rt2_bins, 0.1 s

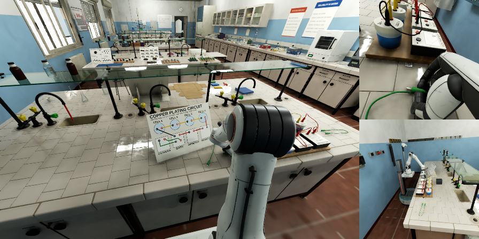R 539 -302 897, 34 -8 -93, -34 -94 -4, 0, tips 25 52 153, 26 80 156, 9 63 90, -14 59 80, -31 59 72. Base. Camera 27 139 1599, 80 -15 -58, -18 -98 0

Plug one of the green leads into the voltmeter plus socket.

0 128 128 130 128 128 127 254 128 128 128 128 128 128 128 128 128 128 128 128 128 128 128 128 128 128
